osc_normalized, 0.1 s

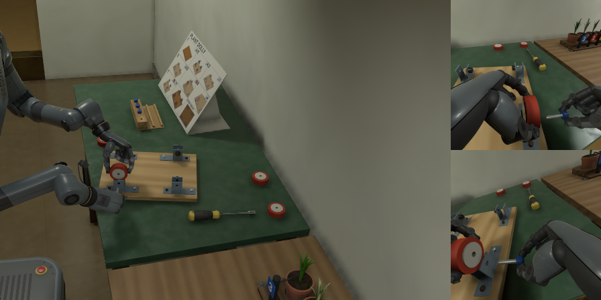R 457 -154 858, 18 71 -68, 91 -38 -16, 3, tips 16 32 123, 25 59 125, 6 45 63, -14 43 57. L 473 -53 901, -6 -62 -79, -100 2 6, 33, tips 15 -12 124, 26 -79 125, 6 -45 63, -14 -43 56. Base. Camera 428 -1487 2022, 22 78 -58, 97 -21 9

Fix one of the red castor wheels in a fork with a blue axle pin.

[0.006, 0.048, 0.005, 0.000, 0.000, 0.000, 1.00, 0.000, 0.000, 0.000, 0.000, 0.000, 0.000, 0.000, 0.000, 0.000, 0.000, 0.000, 0.000, 0.004, -0.006, -0.040, 0.000, 0.000, 0.000, 0.62, 0.000, 0.000, 0.000, 0.000, 0.000, 0.000, 0.000, 0.000, 0.000, 0.000, 0.000, 0.000, 0.000, 0.000, 0.000]
